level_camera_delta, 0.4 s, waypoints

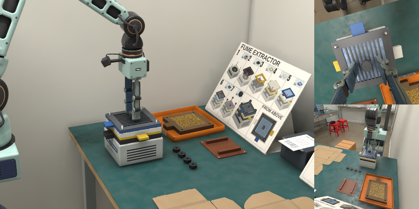R -72 648 1515, 0 100 1, -41 -1 91, 46. Base. Camera 806, 0 38 92, 100 -1 0

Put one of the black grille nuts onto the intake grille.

R515466492500488500500 B500500500
